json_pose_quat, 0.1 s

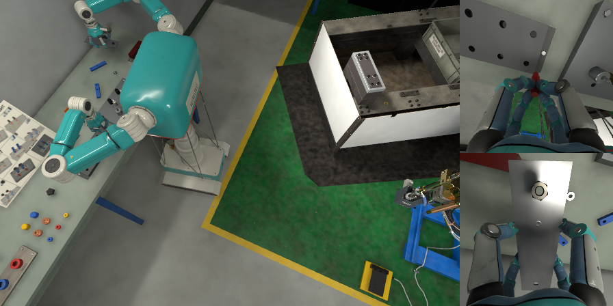R 496 -299 139, -1 0 -100, 71 70 -1, 53, tips 0 -34 122, 34 0 122, 0 32 122, -31 0 122. L 306 210 111, 0 -1 -100, 75 -66 0, 10, tips 0 9 122, 12 0 122, 0 -14 122, -12 0 122. Base. Camera -460 717 1298, 9 -39 -92, -98 -20 -1
{"right": {"position": [0.496, -0.299, 0.139], "rotation": [0.006, -0.387, -0.922, 0.002], "gripper": 0.053, "thumb": [0.000, -0.034, 0.122], "index": [0.034, 0.000, 0.122], "middle": [0.000, 0.032, 0.122], "ring": [-0.031, 0.000, 0.122]}, "left": {"position": [0.306, 0.210, 0.111], "rotation": [0.004, 0.910, 0.414, -0.005], "gripper": 0.010, "thumb": [0.000, 0.009, 0.122], "index": [0.012, 0.000, 0.122], "middle": [0.000, -0.014, 0.122], "ring": [-0.012, 0.000, 0.122]}, "base": [0.000, 0.000, 0.000]}

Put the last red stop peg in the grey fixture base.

{"right": {"position": [0.496, -0.300, 0.139], "gripper": 0.038, "thumb": [0.000, -0.029, 0.121], "index": [0.028, -0.003, 0.121], "middle": [0.003, 0.030, 0.122], "ring": [-0.030, -0.003, 0.122]}, "left": {"position": [0.292, 0.151, 0.112], "rotation": [0.002, 0.871, 0.492, -0.005], "gripper": 0.000, "thumb": [0.000, -0.003, 0.115], "index": [-0.004, 0.000, 0.113], "middle": [0.000, 0.003, 0.113], "ring": [0.004, 0.000, 0.113]}}
